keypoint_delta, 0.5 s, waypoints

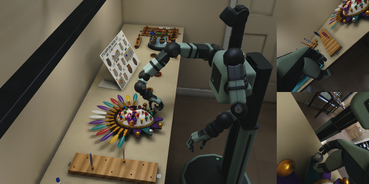R 90 1183 1441, -1 100 0, 100 1 6, 37, tips 12 14 105, 20 64 105, 5 64 105, -8 34 55. L 251 1010 950, 0 100 0, 100 0 -7, 27, tips 13 -20 104, 18 -58 105, 3 -59 105, -10 -59 102. Base. Camera 1249, -1 59 81, 100 1 0

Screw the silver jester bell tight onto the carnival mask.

R500501503506499499494499500t500505500i500496500m500496500r500500500 L500499501496501501505501500t500500500i500500500m500500500r500500501 B500500500
